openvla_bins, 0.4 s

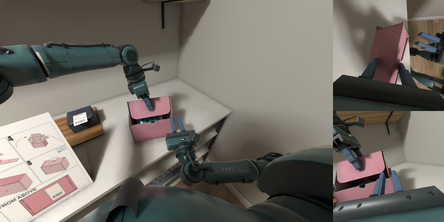R 38 40 479, -18 -72 66, 98 -10 16, 19. L -78 -33 500, 26 70 66, 26 61 -75, 56. Base. Head -15 41. Camera 1321, 0 -75 -66

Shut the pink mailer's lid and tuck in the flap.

128 128 128 128 128 128 43 128 130 128 136 126 131 128 128 128 128 128 128
